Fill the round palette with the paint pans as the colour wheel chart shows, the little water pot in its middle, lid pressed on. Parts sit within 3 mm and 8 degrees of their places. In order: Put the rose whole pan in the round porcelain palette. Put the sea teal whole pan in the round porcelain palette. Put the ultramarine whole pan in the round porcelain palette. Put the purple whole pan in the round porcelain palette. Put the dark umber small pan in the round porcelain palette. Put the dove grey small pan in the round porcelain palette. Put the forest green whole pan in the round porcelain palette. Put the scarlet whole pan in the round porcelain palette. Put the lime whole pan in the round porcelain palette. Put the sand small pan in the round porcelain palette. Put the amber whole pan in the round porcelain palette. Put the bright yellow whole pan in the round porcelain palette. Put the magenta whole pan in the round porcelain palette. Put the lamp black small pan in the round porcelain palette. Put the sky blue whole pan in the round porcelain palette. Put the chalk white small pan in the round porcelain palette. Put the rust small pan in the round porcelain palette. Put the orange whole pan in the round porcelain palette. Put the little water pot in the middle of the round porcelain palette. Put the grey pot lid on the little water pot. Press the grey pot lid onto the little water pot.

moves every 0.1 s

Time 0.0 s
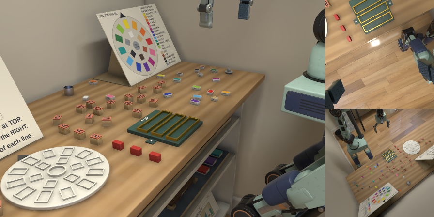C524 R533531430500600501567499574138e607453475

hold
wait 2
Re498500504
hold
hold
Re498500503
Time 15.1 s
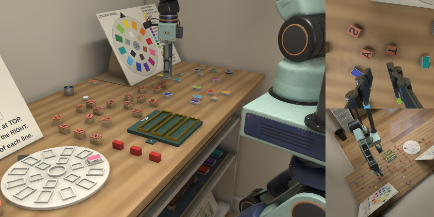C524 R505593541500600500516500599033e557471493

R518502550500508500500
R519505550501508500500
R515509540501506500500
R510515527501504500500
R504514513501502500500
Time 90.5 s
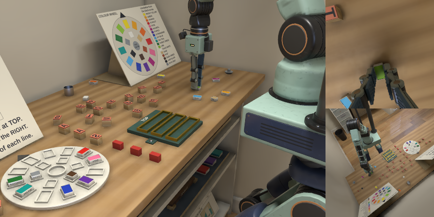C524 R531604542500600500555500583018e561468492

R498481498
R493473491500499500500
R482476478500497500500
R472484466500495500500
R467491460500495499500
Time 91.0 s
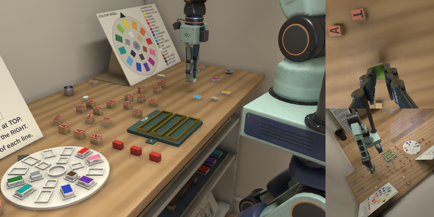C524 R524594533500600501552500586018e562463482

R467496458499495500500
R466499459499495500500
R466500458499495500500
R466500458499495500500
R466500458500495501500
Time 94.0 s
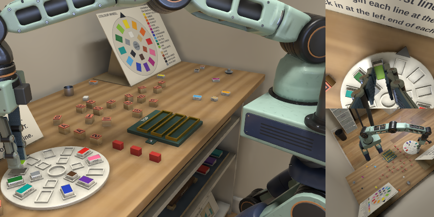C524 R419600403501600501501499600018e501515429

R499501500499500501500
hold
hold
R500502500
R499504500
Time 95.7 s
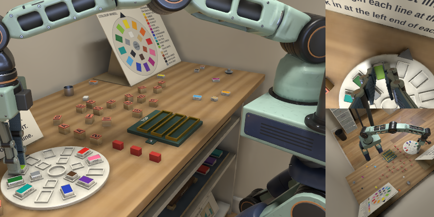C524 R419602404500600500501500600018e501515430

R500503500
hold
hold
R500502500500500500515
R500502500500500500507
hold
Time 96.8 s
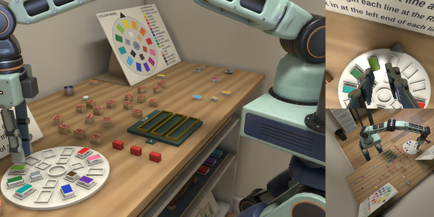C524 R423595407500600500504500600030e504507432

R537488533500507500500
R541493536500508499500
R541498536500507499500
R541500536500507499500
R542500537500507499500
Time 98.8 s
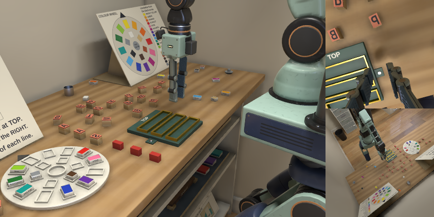C524 R513593487500600499556501583031e562456460

R541500537501507499500
R541500536501508499500
R541501537501508499500
R541502536500507499500
R539507535500507499500
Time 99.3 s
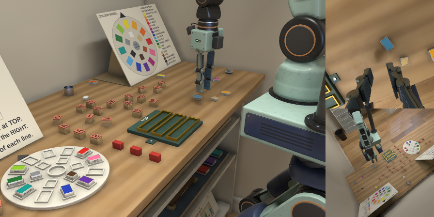C524 R536593506499600499567501574031e569455463

R536515532501507499500
R526522524501505499500
R513526512
R502521503
R499510499
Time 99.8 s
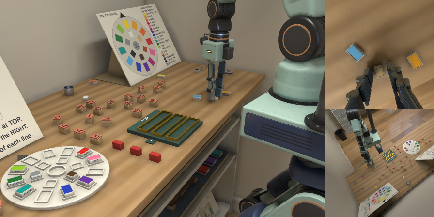C524 R544604514500600499571501570031e566459475

R500502499501500500500
hold
hold
R500500500500500500479
hold
hold
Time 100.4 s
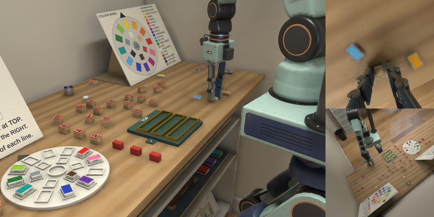C524 R545604514500600500571500570023e565459475

hold
hold
hold
R499492500
R498479499500501500500
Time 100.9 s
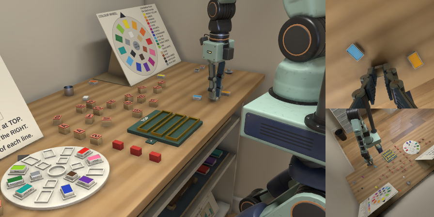C524 R544603514500600500571500570016e566458474

R490473490500503500500
R476477477500506500500
R466486467500507500500
R462493463499508500500
R461497462499508500500
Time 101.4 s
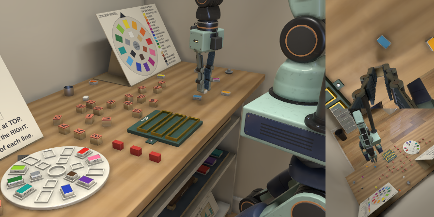C524 R531593501501600501579499562016e569454461

R460499463499508501500
R461500462499508501500
R461500462499508501500
R461501462499509501500
R460501462499509501500
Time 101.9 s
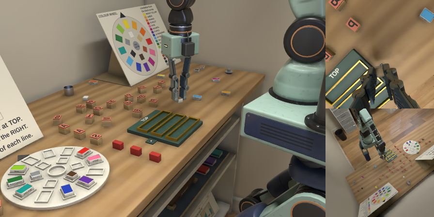C524 R510592481501600501587499549016e561456457

R461500463499508501500
R461500463499508501500
R461500462499508501500
R461500462499508501500
R462500463499508501500
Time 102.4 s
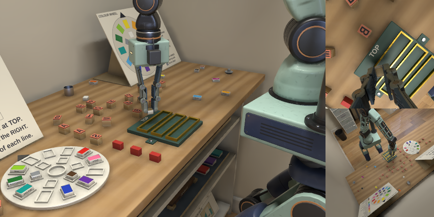C524 R488592460500600500594499534016e549460452

R462500463499508501500
R462500463499508501500
R461500462500508500500
R461501463500508500500
R461501463499508501500
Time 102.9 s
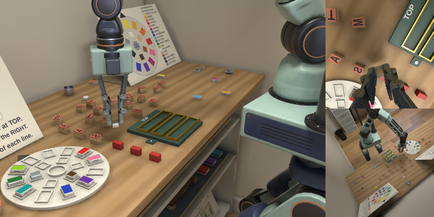C524 R467593440501600500598499519016e534468444

R462500464499508501500
R462501463499508501500
R461504463500508501500
R463507464500507501500
R470512471499506501500
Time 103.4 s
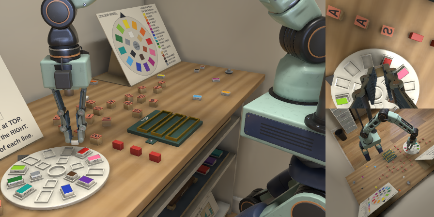C524 R446594419501600500600499504016e520481434

R482518483499504501500
R492517493500503502500
hold
R500501500
hold
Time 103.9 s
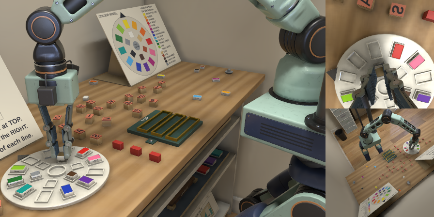C524 R441600415499600500600501499016e516487430

hold
R501502501
R501504501
R501506500
R500506500
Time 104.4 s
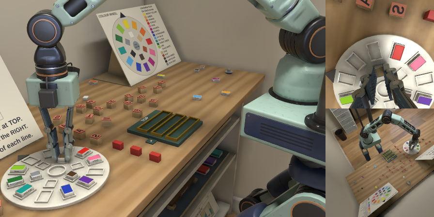C524 R441602415499600500600501500016e515487430

R500505500
hold
hold
R500500500
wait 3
R500501500500500500514
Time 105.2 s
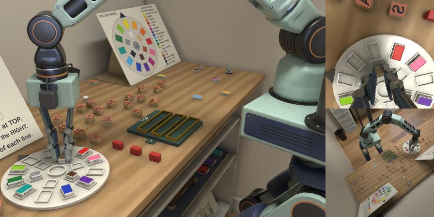C524 R441602415499600500600501500016e515488430

R500501500500500500507
hold
hold
R500495501
R503484503500498500500
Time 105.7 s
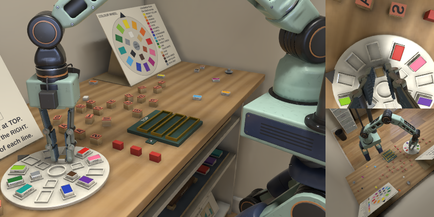C524 R441602415499600500600501500023e516487430

R510477510500496500510
R523479522500493500500
R532487532500491499500
R536493537500490499500
R537497537500490499500
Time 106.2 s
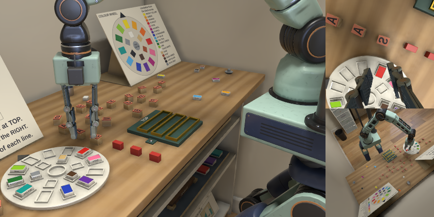C524 R454593428499600500599501513033e527474438

R538499537500490499500
R538499537500490499500
R538500538501490499500
R538500537501490500500
R537500536500490500500
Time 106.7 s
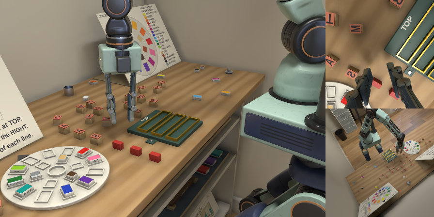C524 R475593448499600500595501532033e541464448

R537500537500490499500
R537500537501490499500
R537500537501490499500
R538500538501490499500
R538500537501490499500
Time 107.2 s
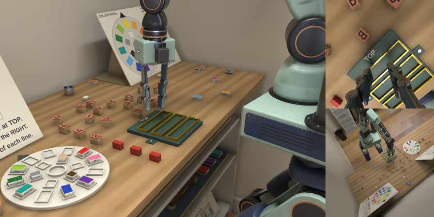C524 R496593468499600499587501550033e554458455

R538500537501490499500
R537500537500491499500
R537500537500491499500
R538500537501490499500
R537500537501490499500
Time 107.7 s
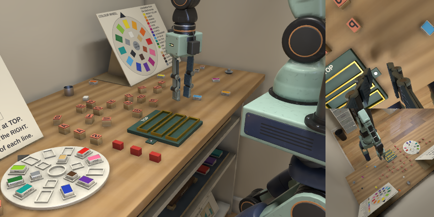C524 R517593489499600499576501565033e564455460

R537500537501490499500
R538500538501489499500
R538500537501490499500
R538500537501490499500
R537501537501490499500
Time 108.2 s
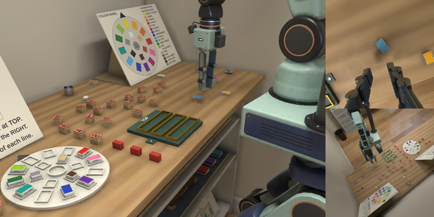C524 R537593509499600499562501579033e570455465

R537502537501490499500
R538506537501490499500
R534514533501490499500
R526521525501492499500
R514525514
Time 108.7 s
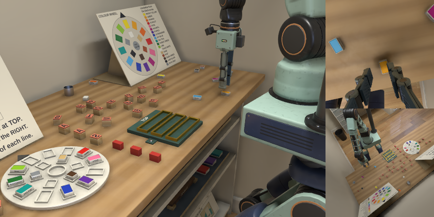C524 R556598527500600499547501588033e572458477

R503522504501499500500
R499512500
hold
hold
hold
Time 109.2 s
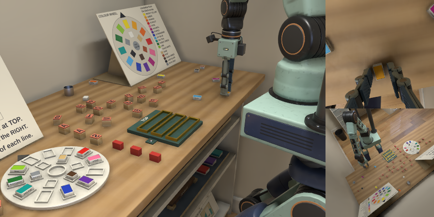C524 R556604528500600500546500589033e570461482

R500500499500500500479
hold
R500500500
hold
hold
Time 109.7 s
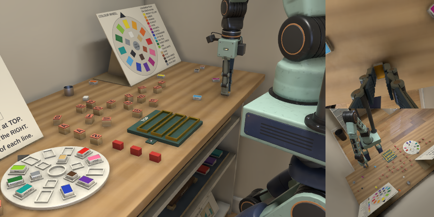C524 R556604528500600500546500589018e570461482

hold
R499495500
R498482499
R492473493500501500500
R479475481500503500500
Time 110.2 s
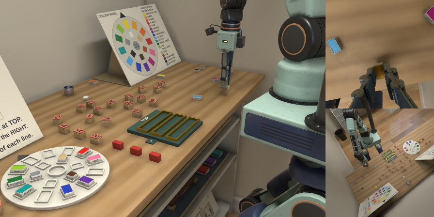C524 R554596526500600501547500588018e572458476

R467483472499505500500
R460491468499505500500
R459497466499505500500
R459499465499505500500
R459500466500505501500
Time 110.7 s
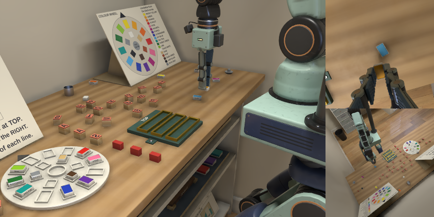C524 R534593509501600500554499584018e569455465

R459500466500505501500
R459500465499506501500
R459500465499506501500
R459500466499505501500
R459500466499505501500
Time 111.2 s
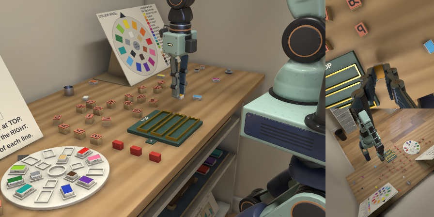C524 R510592489501600501563499577018e561456461

R459500466499505501500
R459500466499505501500
R459500465499505501500
R460501466500505501500
R459500465500505501500
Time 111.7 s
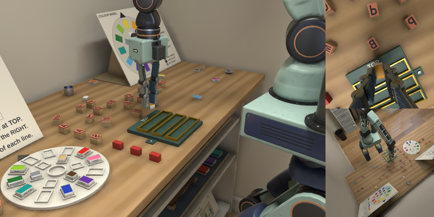C524 R487593470500600501571499571018e549460457

R459500465500505501500
R460500466499505501500
R460500467499505501500
R460500466499505501500
R460500466500505500500
